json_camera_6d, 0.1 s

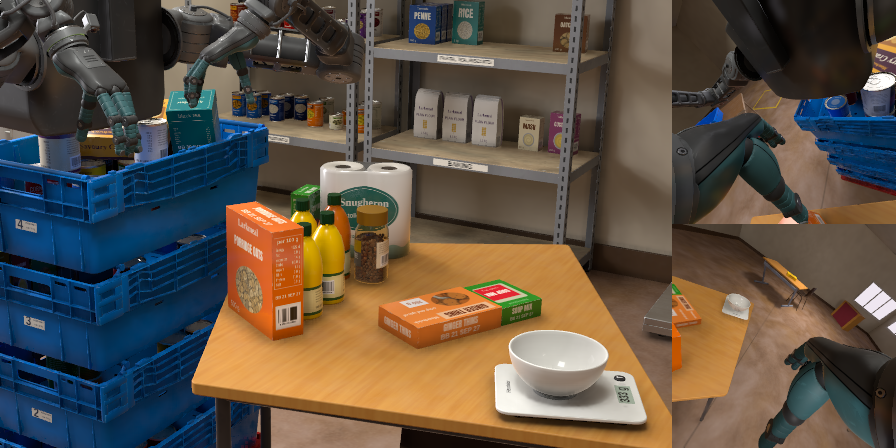R -339 -125 1482, -1 95 30, 79 19 -58, 96, tips 15 -12 123, 21 106 124, 4 106 125, -13 107 122. L -215 -235 1873, -1 95 30, 97 -7 24, 94, tips 15 8 124, 21 -98 127, 4 -102 125, -13 -103 122. Base. Camera 717, 1 -96 -30
{"right": {"position": [-0.339, -0.125, 1.482], "rotation": [0.608, -0.228, 0.760, 0.794, 0.191, -0.577], "gripper": 0.096, "thumb": [0.015, -0.012, 0.123], "index": [0.021, 0.106, 0.124], "middle": [0.004, 0.106, 0.125], "ring": [-0.013, 0.107, 0.122]}, "left": {"position": [-0.215, -0.235, 1.873], "rotation": [-0.252, -0.290, 0.923, 0.968, -0.065, 0.243], "gripper": 0.094, "thumb": [0.015, 0.008, 0.124], "index": [0.021, -0.098, 0.127], "middle": [0.004, -0.102, 0.125], "ring": [-0.013, -0.103, 0.122]}, "base": [0.000, 0.000, 0.000]}

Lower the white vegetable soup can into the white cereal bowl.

{"right": {"position": [-0.339, -0.125, 1.481], "rotation": [0.608, -0.228, 0.760, 0.794, 0.189, -0.578], "gripper": 0.096, "thumb": [0.015, -0.012, 0.123], "index": [0.021, 0.106, 0.124], "middle": [0.004, 0.106, 0.125], "ring": [-0.013, 0.107, 0.122]}, "left": {"position": [-0.215, -0.234, 1.871], "rotation": [-0.251, -0.290, 0.924, 0.968, -0.065, 0.243], "gripper": 0.094, "thumb": [0.015, 0.008, 0.124], "index": [0.021, -0.102, 0.125], "middle": [0.004, -0.103, 0.125], "ring": [-0.013, -0.103, 0.122]}, "base": [-0.061, -0.007, 0.086]}
